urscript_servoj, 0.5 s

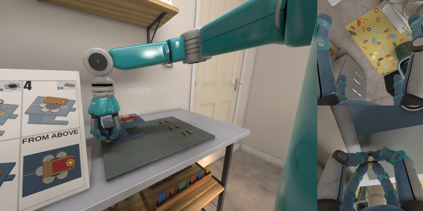R joints 85 50 -83 98 92 -78 -135, 476 -182 890, 0 0 -100, -94 -33 0, 13, tips 0 -13 121, 15 0 122, 0 14 122, -14 0 122. L joints 92 80 -51 122 -60 106 -21, 335 278 1126, 0 -1 -100, 0 -100 1, 126, tips 0 73 123, 73 0 123, 0 -73 123, -73 0 123. Torso joints 412. Base. Head -46 13. Camera 142 -67 1060, 68 -70 -22, -71 -70 0
servoj([1.4818, 0.8775, -1.4573, 1.7024, 1.6029, -1.3558, -2.3608]) # right
rq_move(228) # right
set_thumb([0.000, -0.013, 0.121]) # right
set_index([0.015, 0.000, 0.122]) # right
set_middle([0.000, 0.014, 0.122]) # right
set_ring([-0.014, 0.000, 0.122]) # right
servoj([1.5975, 1.3989, -0.8952, 2.1296, -1.0485, 1.8429, -0.3646]) # left
rq_move(0) # left
set_thumb([0.000, 0.073, 0.123]) # left
set_index([0.073, 0.000, 0.123]) # left
set_middle([0.000, -0.073, 0.123]) # left
set_ring([-0.073, 0.000, 0.123]) # left
set_torso([0.412])
set_base([0.000, 0.000, 0.0000])
set_head([-0.7956, 0.2252])

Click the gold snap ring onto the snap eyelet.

servoj([1.4763, 0.9755, -1.4007, 1.6417, 1.6944, -1.3887, -2.5266]) # right
rq_move(255) # right
set_thumb([0.000, -0.004, 0.117]) # right
set_index([-0.002, 0.000, 0.113]) # right
set_middle([0.000, -0.001, 0.113]) # right
set_ring([0.001, 0.000, 0.113]) # right
set_base([0.000, 0.000, -0.0004])
